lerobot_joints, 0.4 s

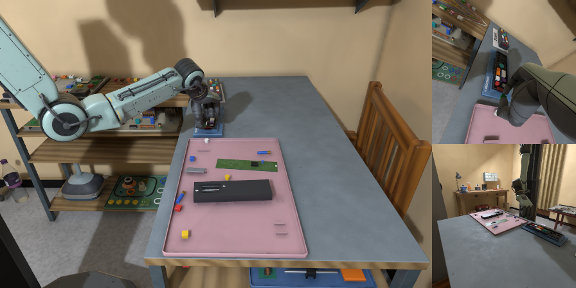R joints -20 14 88 22 -72 -37, 583 274 860, 0 0 -100, 57 83 1, 1, tips 22 41 129, 24 70 131, 8 52 83, -13 49 74. Torso joints 725. Camera 433 -659 1359, 17 84 -52, 98 -22 -3
{"j1.pos": -19.7, "j2.pos": 14.0, "j3.pos": 88.3, "j4.pos": 21.9, "j5.pos": -71.8, "j6.pos": -37.1, "grip.pos": 1, "thumb_x.pos": 21.9, "thumb_y.pos": 41.1, "thumb_z.pos": 128.9, "index_x.pos": 24.2, "index_y.pos": 70.0, "index_z.pos": 130.5, "middle_x.pos": 7.8, "middle_y.pos": 52.4, "middle_z.pos": 82.5, "ring_x.pos": -13.0, "ring_y.pos": 49.3, "ring_z.pos": 74.2, "t1.pos": 724.9}

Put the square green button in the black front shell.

{"j1.pos": -27.7, "j2.pos": 26.5, "j3.pos": 69.1, "j4.pos": 23.9, "j5.pos": -65.8, "j6.pos": -41.4, "grip.pos": 0, "thumb_x.pos": 22.2, "thumb_y.pos": 43.9, "thumb_z.pos": 127.8, "index_x.pos": 24.1, "index_y.pos": 67.6, "index_z.pos": 129.3, "middle_x.pos": 7.8, "middle_y.pos": 52.4, "middle_z.pos": 82.4, "ring_x.pos": -13.0, "ring_y.pos": 49.3, "ring_z.pos": 74.1, "t1.pos": 724.9}
